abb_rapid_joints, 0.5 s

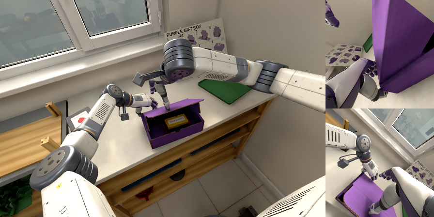R joints 71 11 -64 102 37 -103 67, 547 42 1069, 1 1 -100, 100 8 1, 95, tips 15 -9 124, 21 99 126, 4 103 126, -13 104 122, -28 100 105. L joints 69 23 -78 54 115 -59 -82, 660 73 893, 15 -14 -98, 6 99 -14, 50, tips 16 -14 124, 21 -80 125, 4 -79 125, -12 -80 122, -28 -82 109. Torso joints 736. Base. Camera 157 180 1440, 65 -24 -72, -43 -90 -9
T_ROB_R: MoveAbsJ [71.1,11.0,-64.4,102.4,37.1,-102.8,67.1], vmax, fine, tool0;
T_ROB_R: g_MoveTo 94.9;
T_ROB_R: Set_thumb [15.3,-9.0,123.6];
T_ROB_R: Set_index [20.5,98.8,126.3];
T_ROB_R: Set_middle [3.6,103.0,125.6];
T_ROB_R: Set_ring [-12.8,103.8,121.6];
T_ROB_R: Set_little [-27.6,100.0,104.6];
T_ROB_L: MoveAbsJ [68.9,23.4,-77.6,53.7,114.7,-59.0,-81.9], vmax, fine, tool0;
T_ROB_L: g_MoveTo 50.2;
T_ROB_L: Set_thumb [15.5,-14.2,123.9];
T_ROB_L: Set_index [21.2,-79.7,125.3];
T_ROB_L: Set_middle [3.7,-79.1,124.8];
T_ROB_L: Set_ring [-12.5,-80.0,121.6];
T_ROB_L: Set_little [-27.6,-82.0,109.4];
Set_torso [735.6];
Set_base [0.0,0.0,0.0];

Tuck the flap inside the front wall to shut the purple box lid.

T_ROB_R: MoveAbsJ [61.0,14.1,-76.8,114.3,19.3,-100.4,78.2], vmax, fine, tool0;
T_ROB_R: g_MoveTo 95.3;
T_ROB_R: Set_thumb [15.3,-9.4,123.5];
T_ROB_R: Set_index [20.7,103.4,125.0];
T_ROB_R: Set_ring [-12.7,103.4,121.4];
T_ROB_R: Set_little [-27.6,102.0,103.8];
T_ROB_L: MoveAbsJ [68.9,23.3,-77.6,53.5,114.8,-59.2,-82.0], vmax, fine, tool0;
T_ROB_L: g_MoveTo 50.7;
T_ROB_L: Set_thumb [15.6,-13.8,124.2];
T_ROB_L: Set_index [21.1,-80.2,125.2];
T_ROB_L: Set_middle [4.4,-79.3,124.8];
T_ROB_L: Set_ring [-12.5,-80.3,121.7];
T_ROB_L: Set_little [-27.1,-82.4,108.8];
Set_base [0.0,-0.1,0.0];
